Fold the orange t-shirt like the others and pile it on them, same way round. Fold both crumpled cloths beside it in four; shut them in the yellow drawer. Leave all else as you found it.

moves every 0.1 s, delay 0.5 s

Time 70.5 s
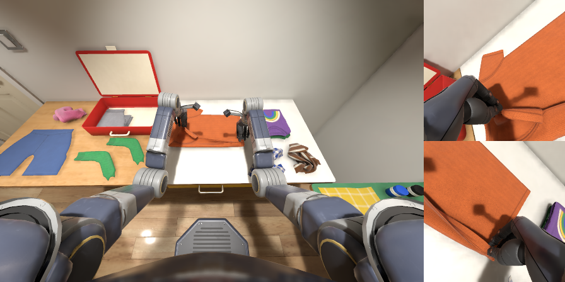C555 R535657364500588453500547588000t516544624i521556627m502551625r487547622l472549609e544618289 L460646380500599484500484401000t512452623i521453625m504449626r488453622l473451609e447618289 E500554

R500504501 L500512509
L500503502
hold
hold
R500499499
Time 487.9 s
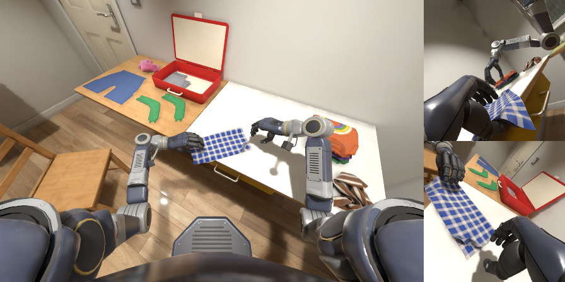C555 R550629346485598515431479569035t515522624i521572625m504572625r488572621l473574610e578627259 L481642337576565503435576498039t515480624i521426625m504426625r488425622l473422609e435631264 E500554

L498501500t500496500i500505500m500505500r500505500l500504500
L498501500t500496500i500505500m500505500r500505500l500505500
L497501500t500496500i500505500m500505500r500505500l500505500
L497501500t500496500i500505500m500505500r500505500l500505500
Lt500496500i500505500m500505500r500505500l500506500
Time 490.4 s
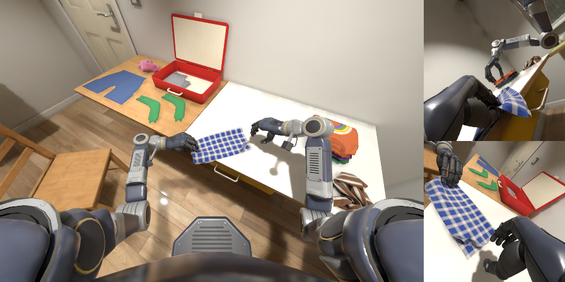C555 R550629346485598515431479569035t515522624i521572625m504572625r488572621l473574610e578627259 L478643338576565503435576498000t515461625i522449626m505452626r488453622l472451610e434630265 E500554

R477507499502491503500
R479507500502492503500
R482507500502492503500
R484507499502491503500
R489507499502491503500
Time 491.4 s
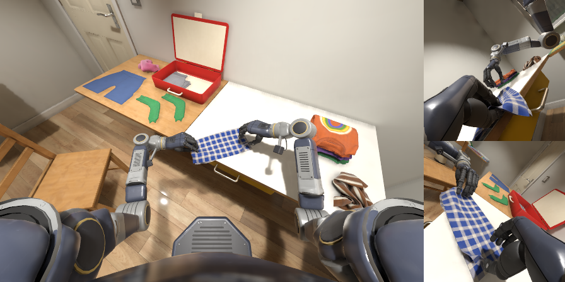C555 R537634346477596515421472554035t515522624i521572625m504572625r488572621l473574610e575628260 L478643338576565503435576498000t515461625i522449626m503453626r488453622l472451610e434630265 E500554

R498506499
R498506499
R498505499
R498504499
R499504499
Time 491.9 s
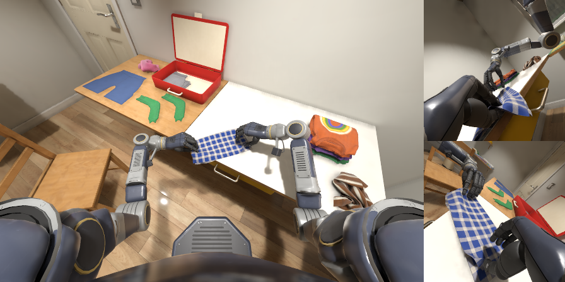C555 R534638347474595515417469547035t515522624i521572625m504572625r488572621l473574610e574628260 L478643338576565503435576498000t515461625i522449626m503453626r488453622l472451610e434630265 E500554

R499504499
R499503499
R498503499
hold
hold
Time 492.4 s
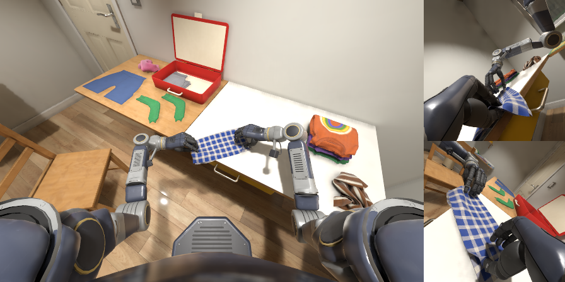C555 R533642347474595515417469547035t515522624i521572625m504572625r488572621l473574610e573629259 L478643338576565503435576498000t515461625i522449626m503453626r488453622l472451610e434630265 E500554

hold
R502501499
R505501498
R506500498t501499501
R506500497
R506500497
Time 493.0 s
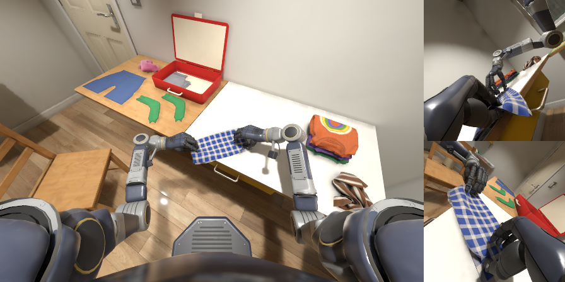C555 R532643347474595515417470547035t514522624i521572625m504572625r488572621l473574610e572629258 L478643338576565503435576498000t515461625i522449626m503453626r488453622l472451610e434630265 E500554

R506500497t500497501
R506500498t500496500
R506500498t499495500
R506500498
R506500497t499495501
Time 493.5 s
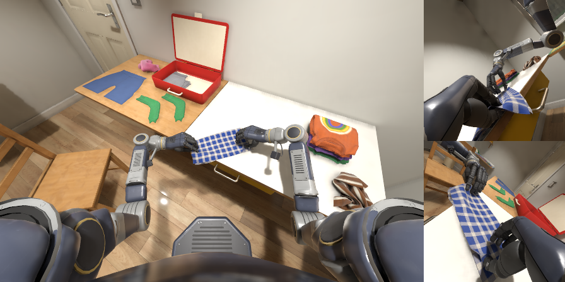C555 R535643346474595515417470547032t516525624i521572625m504572625r488572621l473574610e572629258 L478643338576565503435576498000t515461625i522449626m503453626r488453622l472451610e434630265 E500554

R506500497
R506500498t499495501
hold
R502501499
Rt499494500
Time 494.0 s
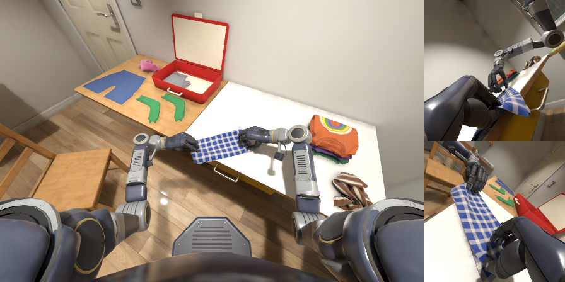C555 R538643345474595515417469547034t516523624i521572625m504572625r488572621l473574610e573629257 L478643338576565503435576498000t515461625i522449626m503453626r488453622l472451610e434630265 E500554

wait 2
Rt498494501
L501495499499500502500
L502488500498500505500
L504484500498500508500
Rt498494500 L506483500498500509500
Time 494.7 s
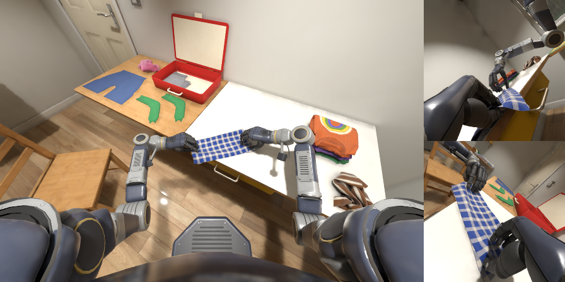C555 R540643345474595515417469547034t516523624i521572625m504572625r488572621l473574610e573629256 L478643338576564503436576498000t515461625i522449626m503453626r488453622l472451610e434630265 E500554

L506483500498500509500
Rt499494500 L507483501498500509500e494497507
Rt499494501 L508484501498500509500
L508484501498500508500
L510484501498500508500
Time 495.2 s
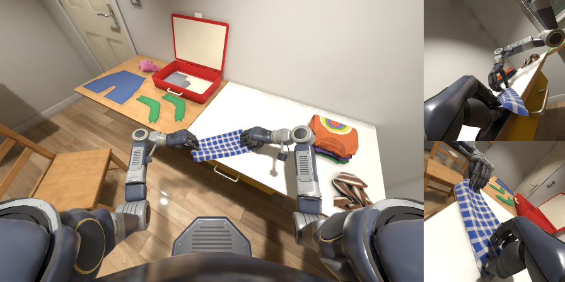C555 R540643345474595515417469547034t515523624i521572625m504572625r488572621l473574610e573629256 L479639338570571501429570496000t515461625i522449626m503453626r488453622l472451610e434630266 E500554

L512484501498500509500
L513485501497500509500
L513485502498500509500
L514486502498500509500
Rt499495500 L514488502498500508500
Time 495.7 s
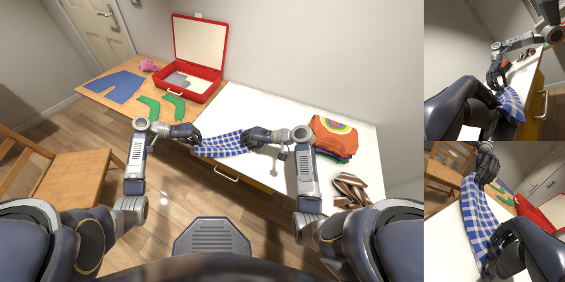C555 R540643345474595515417469547035t515522624i521572625m504572625r488572621l473574610e573629256 L483630339558582498418557493000t515461625i522449626m503453626r488453622l472451610e432628270 E500554

L514489502498500508500
Rt500495500 L514490502498500508500
Rt500496501 L514491502498500508500
L513492502498500508500
L514492501498500507500
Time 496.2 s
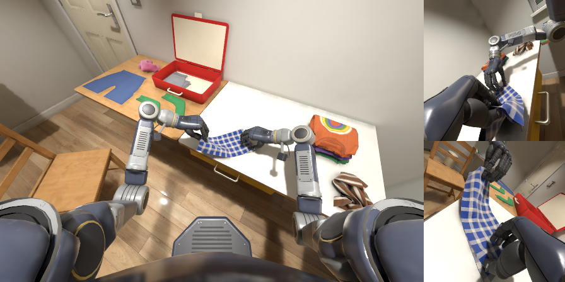C555 R540643345474595515417470547035t515522625i521572625m504572625r488572621l473574610e573629256 L490623340543590494410542491000t515461625i522449626m503453626r488453622l472451610e431625278 E500554

L515493501498499507500
L515494502498499508500
L515495502498500508500
L512496502499500506500
hold
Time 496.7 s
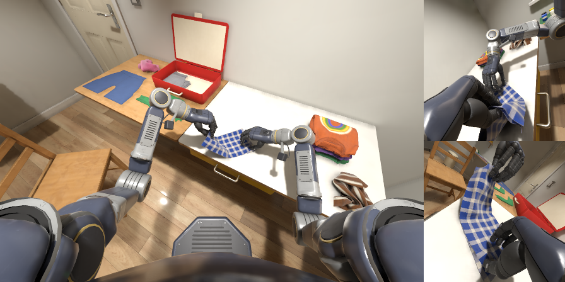C555 R540643345474595515417470547035t515522625i521572625m504572625r488572621l473574610e573629256 L496618341528595490404527490000t515461625i522449626m503453626r488453622l472451610e432619287 E500554

R499501499
L499499499
Rt500496500
hold
R500497499 L502500500500500501500
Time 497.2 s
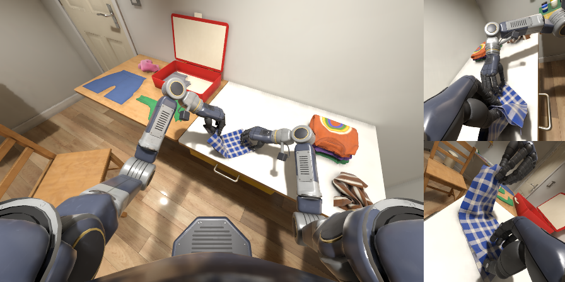C555 R540643345474595515417470547035t515522625i521572625m504572625r488572621l473574610e573629256 L503616343516598487402514489000t515461625i522449626m503453626r488453622l472451610e436613295 E500554

R500492499 L504500500499500502500
R501489499t500499500 L506500500499501503500
R502488499t500503500 L506500500500501503500
R502488499 L507500500500500503500
R502489498 L507500500499499503500
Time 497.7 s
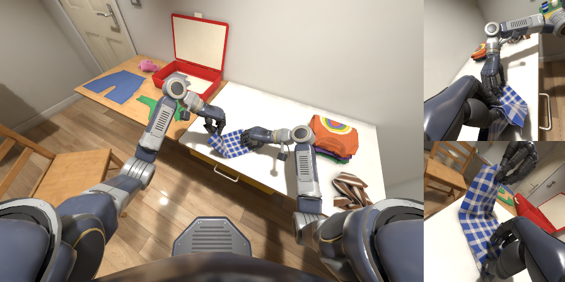C555 R540643345474595515417470547035t515521624i521572625m504572625r488572621l473574610e573629256 L503616343516598487402515488000t515461625i522449626m503453626r488453622l472451610e436613295 E500554

R504490497499502500500 L507501501499499503500
R507490497499504500500t500501500e506498500 L508501501499499503500
R511490497500504499500 L508501501499499503500
R514491496500504499500 L509502501499499504500
R516491494499505499500 L509502502500499504500
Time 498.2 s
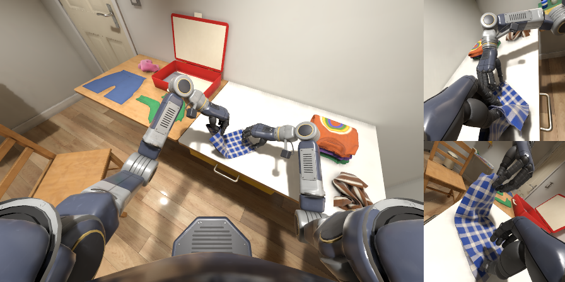C555 R541637344474595515417469547036t515521625i521572625m504572625r488572621l473574610e574628258 L507616343511598486401509489000t515461625i522449626m503453626r488453622l472451610e438610298 E500554

R517492493499505499500 L509502502500498503500
R517492493499504498500 L510503501499498503500
R517492492499504498500 L510504502499499503500
R517492492499505499500 L510503502499499503500
R515492491499505499500 L510504502499498504500
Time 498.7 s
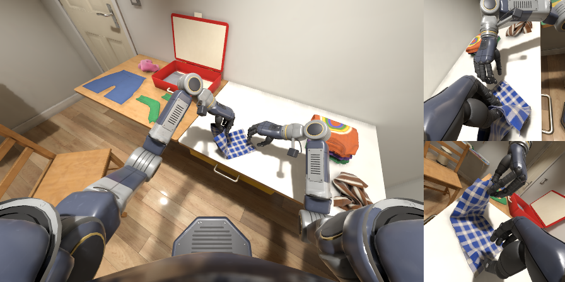C555 R547632343476596516421471553035t515522625i521572625m504572625r488572621l473574610e577628257 L511617344504599483401502487000t515461625i522449626m503453626r488453622l472451610e441607301 E500554

R513492490500505499500 L511505502499499504500
R511493489500505499500 L511505502499500504500
R511493489500505500500 L512507502499500504500
R511493490500505500500 L512508503499500504500
R511493490500506500500 L513509503499500504500
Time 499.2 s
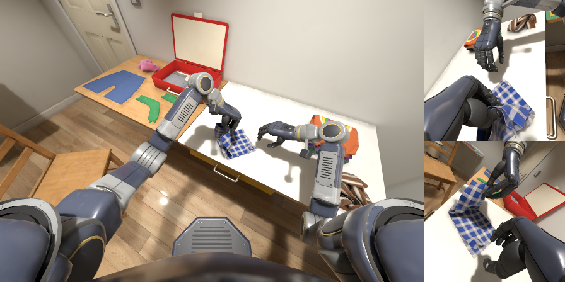C555 R557628339479596516425474561035t515522625i521572625m504572625r488572621l473574610e578628255 L517619346499598481401496484000t515461625i522449626m503453626r488453622l472451610e445604303 E500554

R510493490499506500500 L513509503499500504500
R509494491500505500500 L511509502499500504500
R509495492500505500500 L510509502499500504500
R507496492500505500500 L510509502500500503500
R505497493500504499500 L509509502500500503500
